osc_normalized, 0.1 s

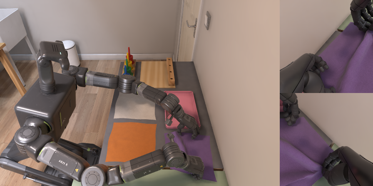R 769 -183 23, 0 1 -100, 96 26 0, 0, tips 17 45 121, 22 60 125, 5 56 125, -13 53 121, -28 55 109. L 757 16 23, 1 0 -100, -98 22 -1, 51, tips 15 -15 124, 21 -80 126, 4 -80 125, -12 -81 121, -28 -83 109. Base. Camera 627 -631 891, -12 73 -67, 99 14 -4

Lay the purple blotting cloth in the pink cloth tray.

[0.000, 0.000, 0.000, 0.000, 0.000, 0.000, 1.00, 0.000, 0.000, 0.000, 0.000, 0.000, 0.000, 0.000, 0.000, 0.000, 0.000, 0.000, 0.000, 0.000, 0.000, 0.000, 0.001, 0.000, -0.018, 0.000, 0.000, 0.000, -0.08, 0.000, 0.000, 0.000, 0.000, 0.000, 0.000, 0.000, 0.000, 0.000, 0.000, 0.000, 0.000, 0.000, 0.000, 0.000, 0.000, 0.000, 0.000]
